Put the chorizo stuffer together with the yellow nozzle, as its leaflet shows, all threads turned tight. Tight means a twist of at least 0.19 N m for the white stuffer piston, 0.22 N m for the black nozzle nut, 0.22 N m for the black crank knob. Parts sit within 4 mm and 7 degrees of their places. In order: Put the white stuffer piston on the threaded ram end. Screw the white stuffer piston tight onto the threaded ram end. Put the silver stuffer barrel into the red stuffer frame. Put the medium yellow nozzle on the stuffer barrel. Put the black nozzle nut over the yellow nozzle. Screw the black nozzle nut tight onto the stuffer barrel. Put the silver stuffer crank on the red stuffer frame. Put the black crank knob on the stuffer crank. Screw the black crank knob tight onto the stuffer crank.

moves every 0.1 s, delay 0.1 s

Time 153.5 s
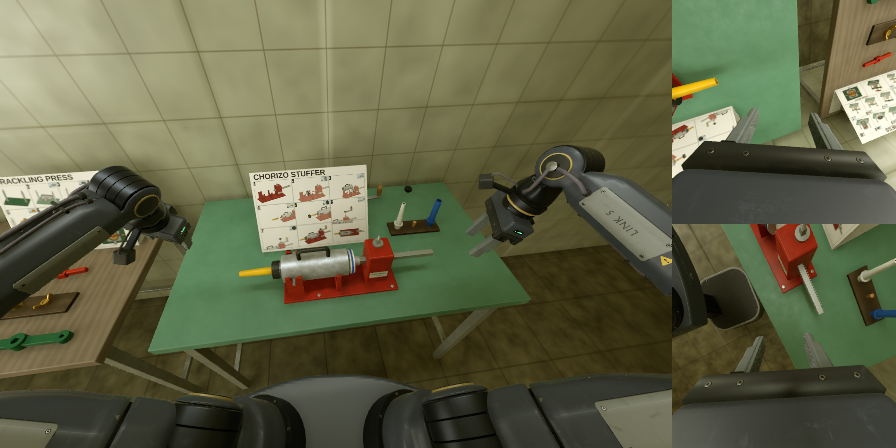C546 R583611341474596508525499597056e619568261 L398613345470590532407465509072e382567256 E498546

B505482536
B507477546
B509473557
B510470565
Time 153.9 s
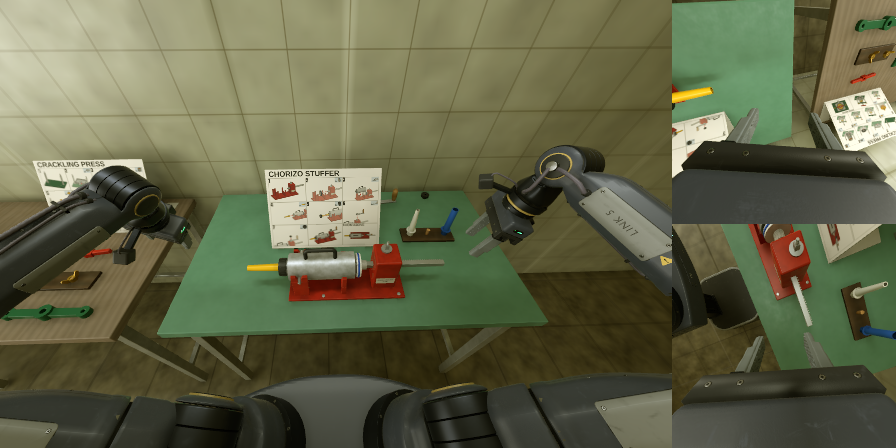C546 R583611341474596508525499597056e618568259 L398613345470590532407465509072e381566257 E498546

B511467572
B511465574
B512464577
B512463579
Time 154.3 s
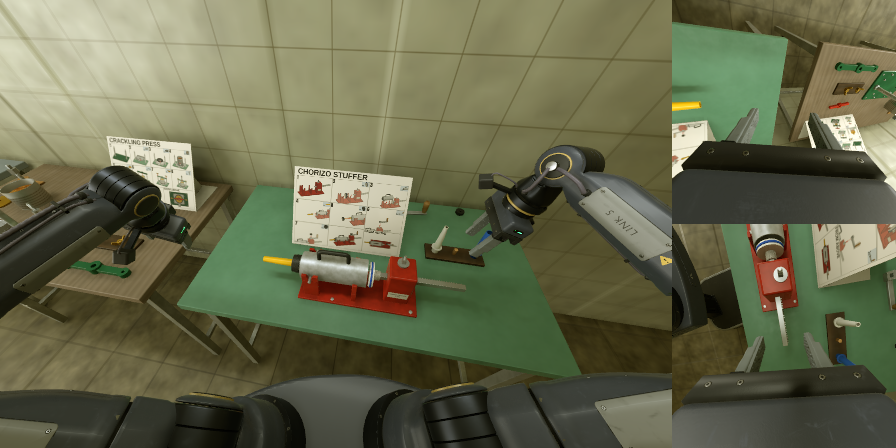C546 R583611341474596508525499597056e618568258 L398613345470590532407465509072e381566259 E498546

B511465575
B510467570
B510471563
B508475554
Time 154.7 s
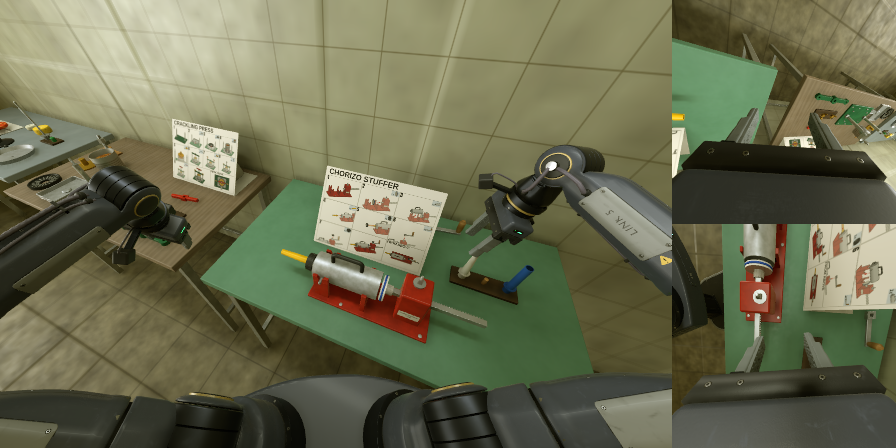C546 R583611341474596508525499597056e618568258 L398613345470590532407465509072e381567258 E498546

B506480543
B504485532
B503490520
B501496508
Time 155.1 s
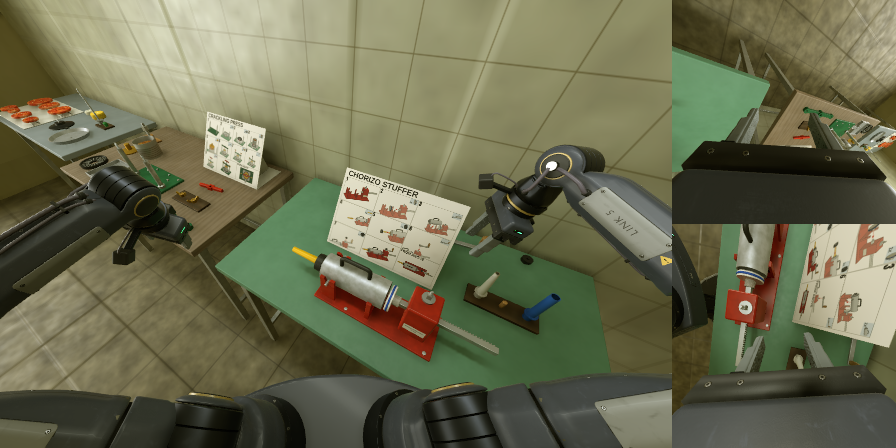C546 R583611341474596508525499597056e618568261 L398613345469590532407465509072e382567256 E498546

R499499499
hold
hold
hold
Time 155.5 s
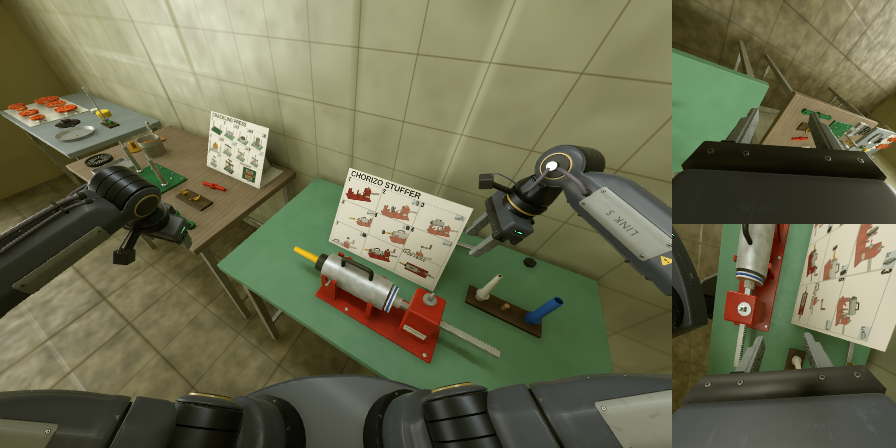C546 R583611341474596508525499597056e619568262 L398613345470590532407465509072e382566255 E498546

B499499502
B496495512
B492489527
B489485537
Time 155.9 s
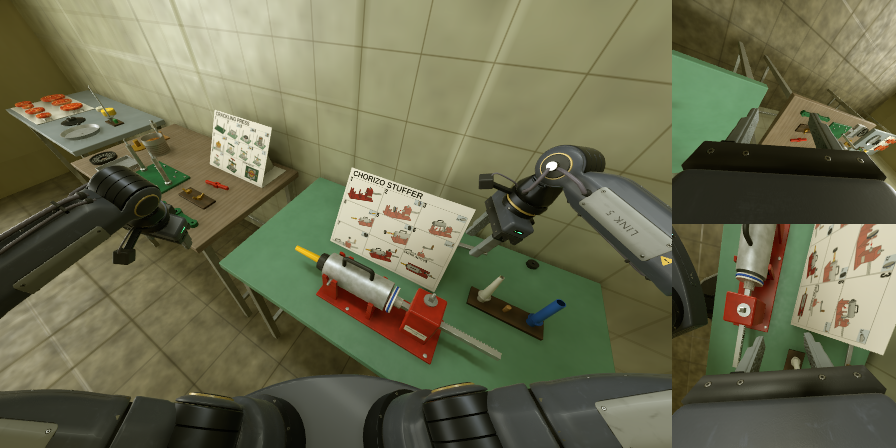C546 R583611341474596508525499597056e619568260 L398613345470590532407465509072e382566257 E498546

B490486533
B494492519
hold
hold
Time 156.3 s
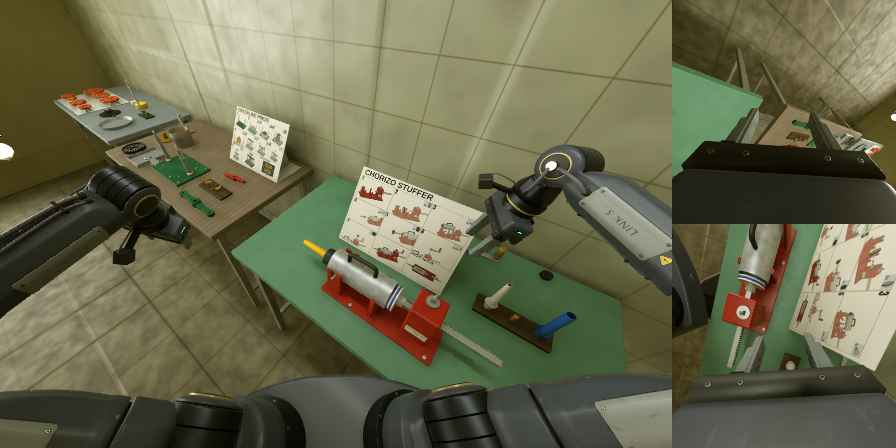C546 R583611341473596508525499597056e618568262 L398613345469590532407465509072e381567256 E498546

hold
hold
hold
hold
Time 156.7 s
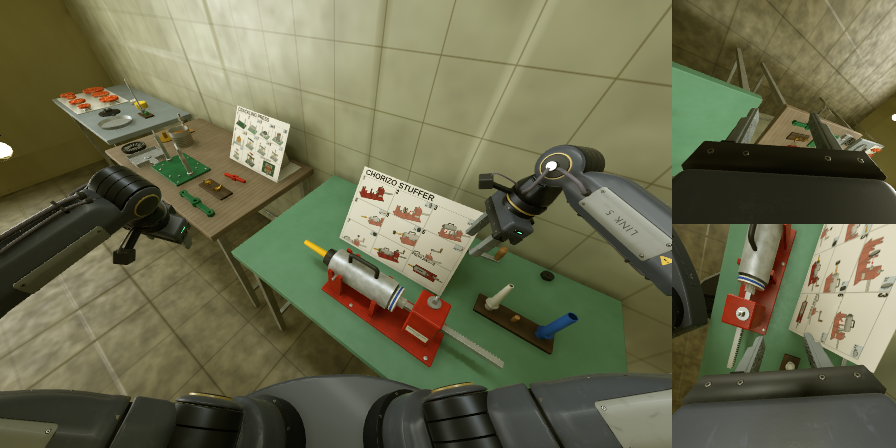C546 R583611341474596508525499597056e619568262 L398613345470590532407465509072e382566255 E498546

hold
R514503500500501500500
R529507502500503499500
R542513506499504499500
R546517510499504499500
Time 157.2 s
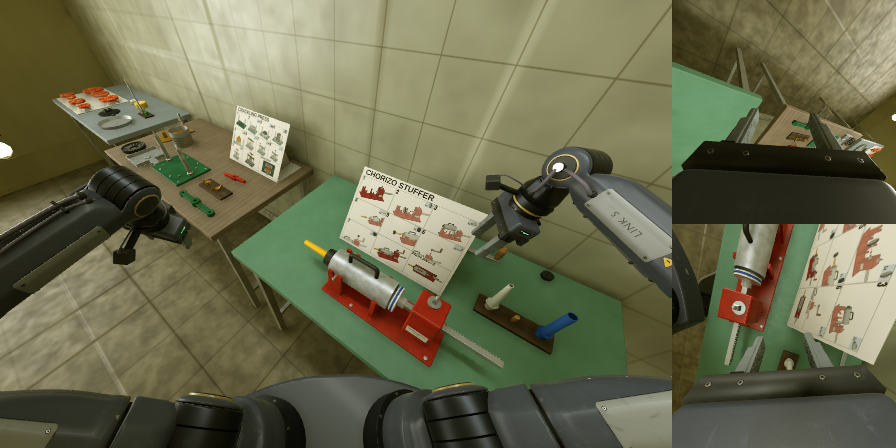C546 R589613341474596508527499596056e620569261 L398613345470590532407465509072e382566255 E498546

R547522516499504498500
R545524521499504498500
R542527526499504498500
R538530530500505498500
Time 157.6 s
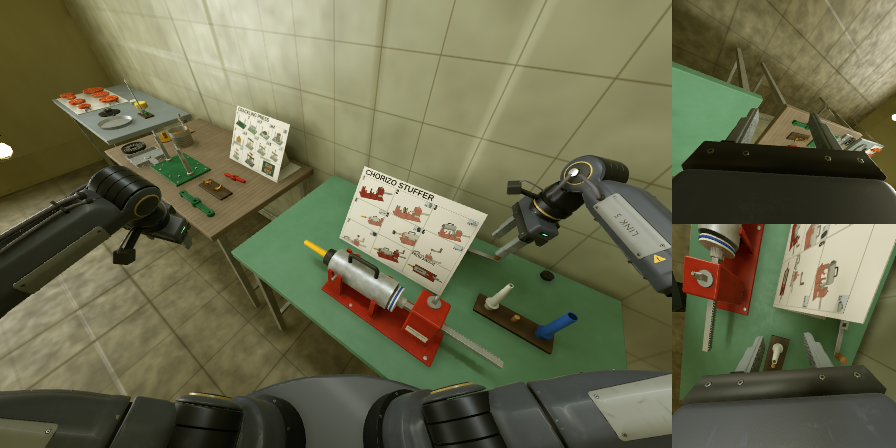C546 R609622348476597508533500595056e624577266 L398613345470590532407465509072e382566255 E498546

R532532534500505498500
R527532537500504498500
R521533540500504497500
R516534542500504497500
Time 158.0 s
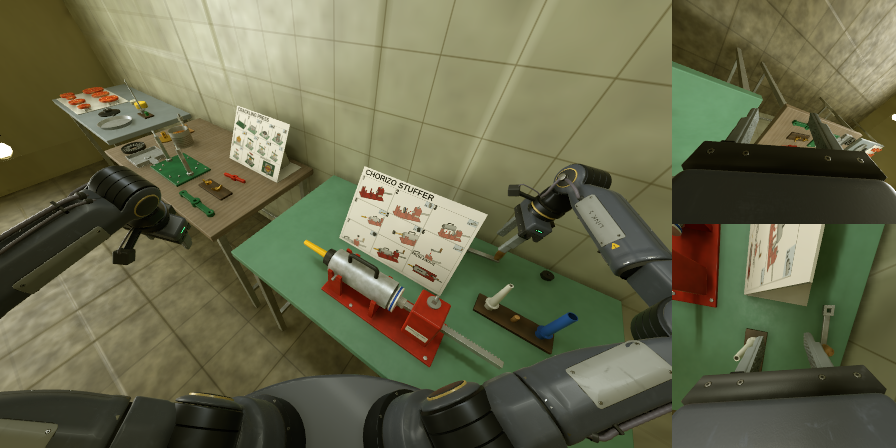C546 R623636363478597508539501592056e625587281 L398613345469590532407465509072e382566255 E498546

R511534543500504498500
R506533542500504498500
R502530537501504498500
R499526532501503498500
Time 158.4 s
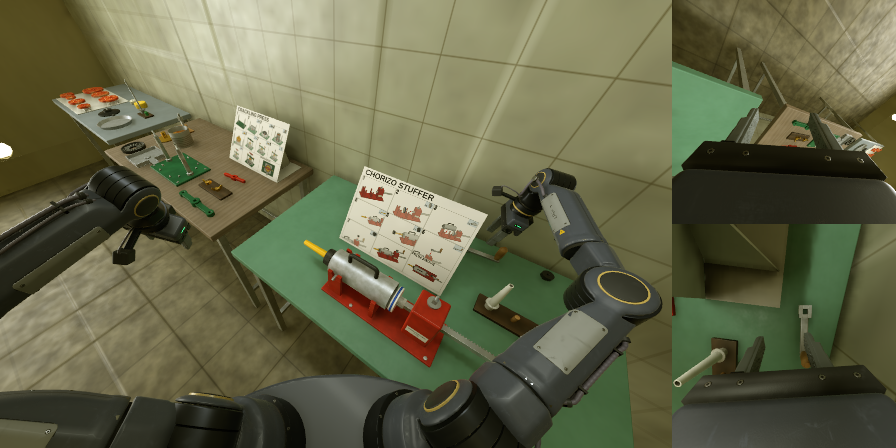C546 R629651380481598508544501590056e619599301 L398613345469590532407465509072e382566255 E498546

R498520523
R497515516500501499500
R499508508
R499502503501501499500
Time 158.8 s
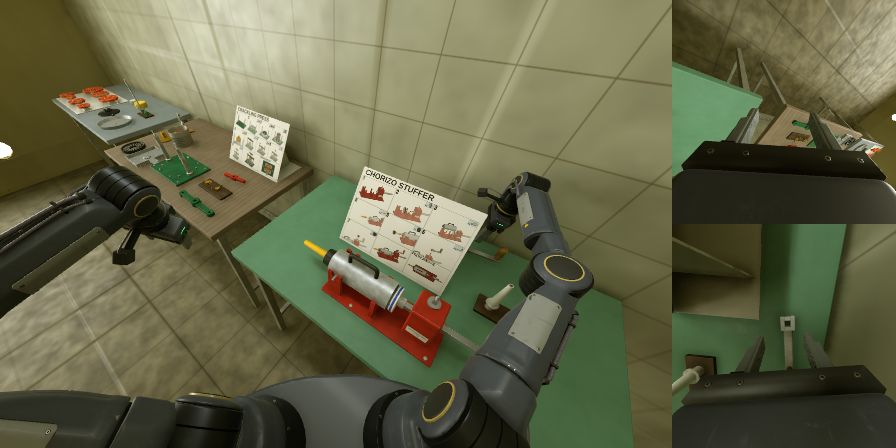C546 R629661391483598508547501588056e610607313 L398613344469590532407465509072e382566255 E498546

R499500501
R499500500
hold
hold
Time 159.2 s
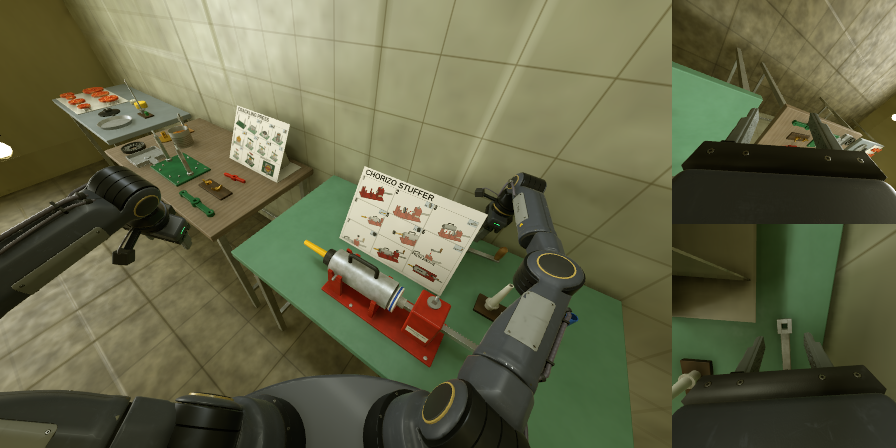C546 R628662392484598509547500588056e609607314 L398613344469590532407465509072e382566255 E498546

hold
R499508499
R498519500500501500500
R497527501
